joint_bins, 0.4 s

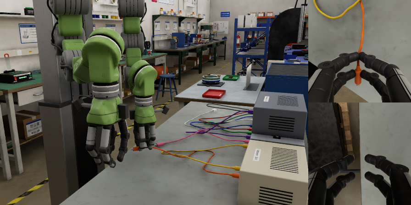R joints 41 -33 87 55 54 -140 -77, 359 -439 191, 0 0 -100, 0 100 0, 18, tips 18 -17 147, 18 17 147, -18 17 147, -18 -17 147. L joints -57 -4 26 85 52 -137 -119, 297 -129 87, 0 0 -100, 68 -73 1, 0, tips 18 4 147, 18 -7 146, -18 -13 145, -18 8 145. Torso joints 802. Base. Camera 719 -964 487, -40 88 -25, 91 41 -2

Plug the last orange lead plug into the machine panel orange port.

128 128 128 128 128 128 128 36 128 128 128 128 128 128 128 128 128 128 128 128 128 108 195 110 185 58 185 0 128 128 128 128 128 128 128 128 128 128 128 128 128 128 128 128
